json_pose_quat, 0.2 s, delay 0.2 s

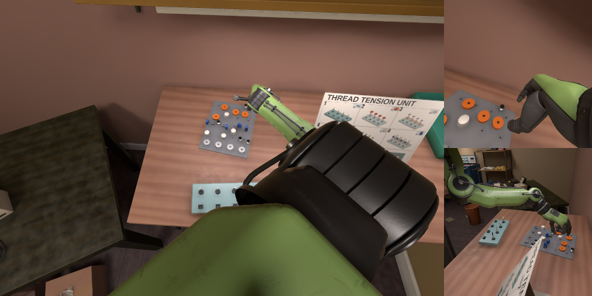R 475 -525 121, 22 -5 -98, 51 -84 15, 29, tips 15 16 125, 15 77 126, 6 43 75, -10 40 66. Base. Head -40 62. Camera 100 -42 819, 36 -30 -88, -64 -77 0
{"arm": {"position": [0.475, -0.525, 0.121], "rotation": [0.053, 0.955, 0.274, 0.097], "gripper": 0.029, "thumb": [0.015, 0.016, 0.125], "index": [0.015, 0.077, 0.126], "middle": [0.006, 0.043, 0.075], "ring": [-0.010, 0.040, 0.066]}, "base": [0.000, 0.000, 0.000], "head": [-0.698, 1.082]}

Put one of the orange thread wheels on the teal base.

{"arm": {"position": [0.486, -0.520, 0.096], "rotation": [0.007, 0.976, 0.215, 0.031], "middle": [0.007, 0.044, 0.074], "ring": [-0.010, 0.040, 0.065]}, "head": [-0.697, 1.082]}
